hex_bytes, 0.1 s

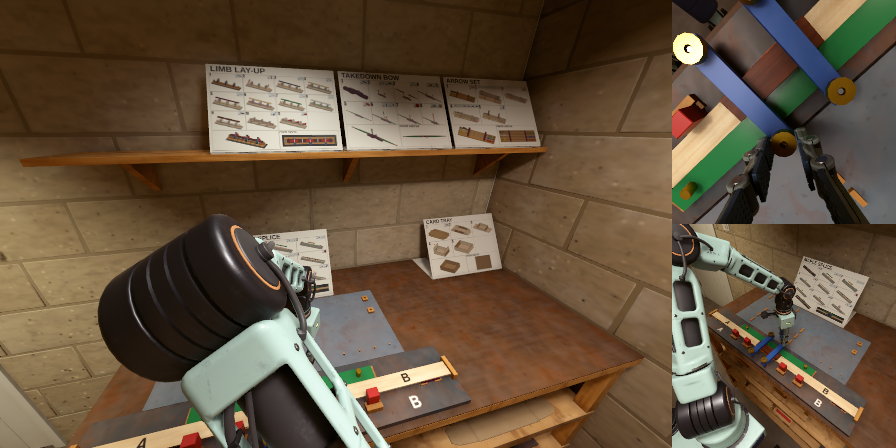R -95 599 424, -1 100 0, -96 -1 26, 29. Base. Camera 691, 0 39 92, 100 0 0

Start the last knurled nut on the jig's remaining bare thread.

7FF7FD7F47FC7FDA88DE8800800800
